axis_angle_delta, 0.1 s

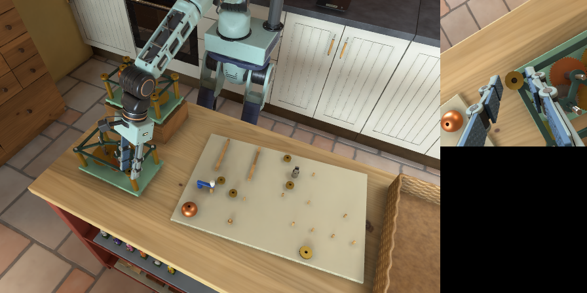R 761 -13 961, 33 -9 -94, -27 -96 0, 38. Base. Camera 1120 446 1703, -58 -26 -77, -43 90 1

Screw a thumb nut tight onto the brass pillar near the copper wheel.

position: 0.1 -0.3 0.1; rotation: 0.00 0.00 1.00 27.0
